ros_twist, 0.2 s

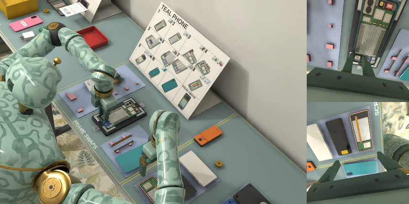R 468 -294 101, 0 1 -100, -100 1 0, 110. L 470 27 33, 0 -1 -100, -2 -100 1, 24. Base. Camera -48 -757 1145, 48 48 -74, 78 -62 10

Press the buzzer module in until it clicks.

right_twist: {linear: {x: 0.000, y: 0.000, z: 0.000}, angular: {x: 0.00, y: 0.00, z: 0.00}}
right_gripper: {position: 0.110}
left_twist: {linear: {x: 0.001, y: -0.005, z: 0.012}, angular: {x: 0.00, y: 0.00, z: 0.00}}
left_gripper: {position: 0.024}
cmd_vel: {linear: {x: 0.000, y: 0.000}, angular: {z: 0.00}}
